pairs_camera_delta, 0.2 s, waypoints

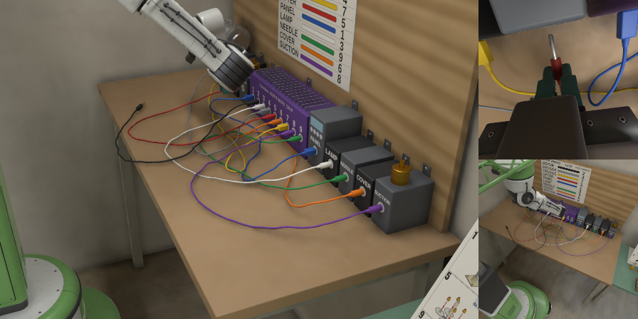R -45 -231 1786, 19 83 53, 38 44 -81, 12. Base. Camera 1553, -2 -88 -48

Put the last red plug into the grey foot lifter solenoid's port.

position x=+0 y=+0 z=+0 rotation rx=+0.1 ry=-0.1 rz=-0.2 grip=-12 | base forward=+0 left=+0 turn_left=+0.0
